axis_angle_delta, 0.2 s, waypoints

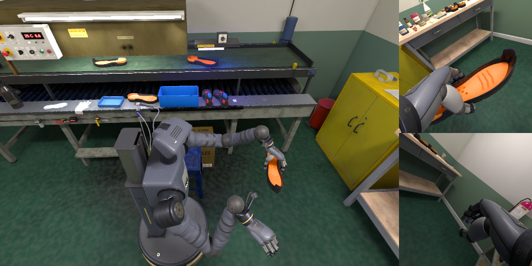R 493 -319 852, 35 -36 -87, 60 -62 50, 20, tips 15 29 125, 21 64 125, 4 64 125, -13 64 122, -28 67 110. L 596 44 893, -10 -31 -94, -96 28 1, 62, tips 15 -8 124, 21 -86 125, 4 -84 126, -12 -83 122, -28 -106 101. Base. Camera 202 -596 1754, -1 73 -68, 100 1 0

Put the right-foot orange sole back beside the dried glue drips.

right position: 0.0 0.0 0.0; gripper: 1.9; thumb: 0.0 0.0 0.0; index: 0.0 0.0 0.0; middle: 0.0 0.0 0.0; ring: 0.1 0.0 0.0; little: 0.0 0.0 0.0
left position: 0.0 0.0 0.1; rotation: -0.78 0.61 0.12 0.5; gripper: 4.8; thumb: 0.1 -1.7 -0.2; index: 0.0 1.0 0.0; middle: 0.0 0.5 -0.1; ring: 0.0 0.1 0.0
base: 11.7 0.0 0.3
